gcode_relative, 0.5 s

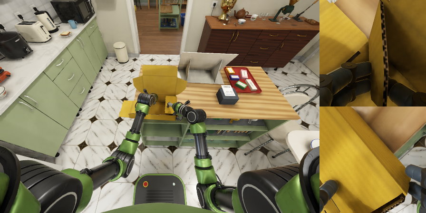R 535 -92 77, 42 18 -89, -60 -68 -42, 82, tips 0 -51 145, 12 47 147, -12 48 147. L 652 89 23, 38 28 -88, 61 -79 1, 0, tips 0 6 144, 12 -8 145, -12 -7 144. Base. Head 0 54. Camera 100 0 746, 58 0 -81, 0 -100 0

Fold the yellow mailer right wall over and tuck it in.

T1 G91 G1 X41.9 Y-9.2 Z-0.6 A-6.8 B-9.9 C16.3 S85.0
T1 M100 (thumb) 0.0 -5.2 -0.4
T1 M100 (index) 0.0 4.4 0.1
T1 M100 (middle) 0.0 6.0 -0.4
T2 G91 G1 X0.3 Y-0.1 Z-0.2
